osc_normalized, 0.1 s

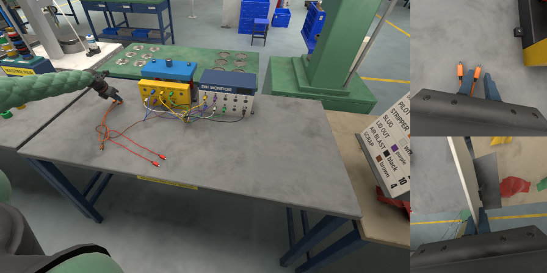R 775 -476 380, -3 20 -98, 13 -97 -20, 4. L 859 818 38, 49 -5 -87, -10 -99 0, 25. Base. Head 19 45. Camera 141 28 671, 67 24 -71, 33 -94 0

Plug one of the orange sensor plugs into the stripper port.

[0.003, 0.000, -0.002, 0.000, 0.000, 0.000, 1.00, 0.008, 0.003, -0.027, 0.003, 0.003, -0.029, 0.55, 0.000, 0.000, 0.000, 0.000, 0.000]
